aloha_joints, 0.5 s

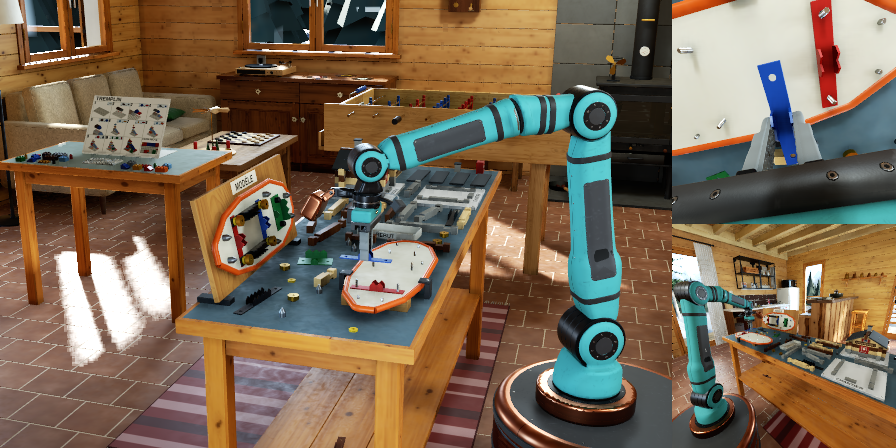R joints -4 2 104 0 74 27, 672 39 101, 1 1 -100, 40 92 1, 21. Base. Camera 965 1904 735, -11 -95 -28, -99 12 0
[-0.062, 0.038, 1.808, 0.006, 1.286, 0.470, 0.19, 0.000, 0.000, 0.000]

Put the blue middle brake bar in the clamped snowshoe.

[0.055, -0.085, 1.964, 0.001, 1.259, 0.354, 0.00, 0.000, 0.000, 0.000]
